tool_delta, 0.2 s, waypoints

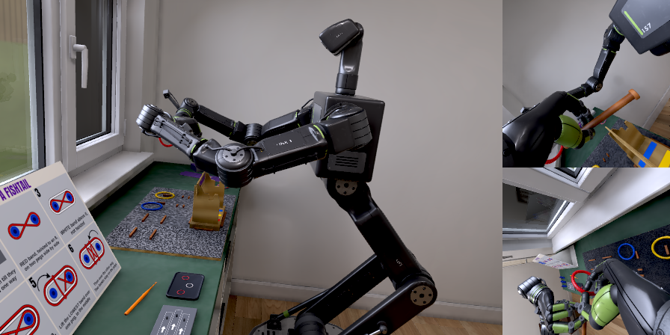R -246 226 1334, 30 -7 -95, -59 77 -24, 0, tips 18 36 107, 19 53 108, 7 44 64, -10 42 58, -22 41 52. L -163 256 1247, 23 81 53, -41 58 -71, 9, tips 15 -34 124, 23 -59 125, 6 -58 125, -10 -43 56, -22 -42 51. Base. Camera 515, 2 24 97, 99 -10 0

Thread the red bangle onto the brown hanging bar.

R487502514497503499500t500503499i500497498m500500500r500501500l500500500 L501500500500500500491t501488496i499505498m500506497r500500500l501501501 B500500500
